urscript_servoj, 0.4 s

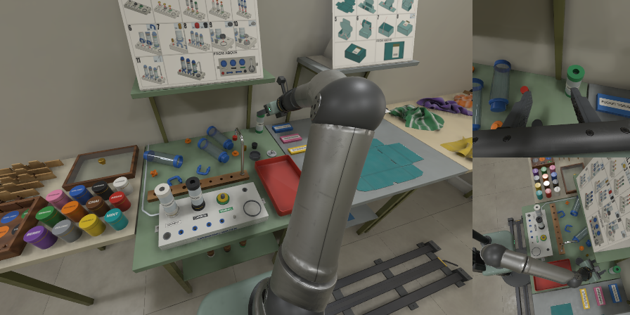R joints 34 26 8 91 58 36 -86, 684 -204 194, 76 22 -62, 29 -96 2, 57. Torso joints 447. Base. Camera 12 127 603, 70 -20 -69, -28 -96 0
servoj([0.5923, 0.4592, 0.1385, 1.5882, 1.0082, 0.6314, -1.5019])
rq_move(123)
set_torso([0.447])
set_base([0.000, 0.000, 0.0000])

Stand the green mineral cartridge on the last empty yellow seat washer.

servoj([0.5874, 0.6492, 0.1622, 1.4415, 1.1001, 0.4986, -1.5295])
set_base([0.000, 0.000, 0.0001])
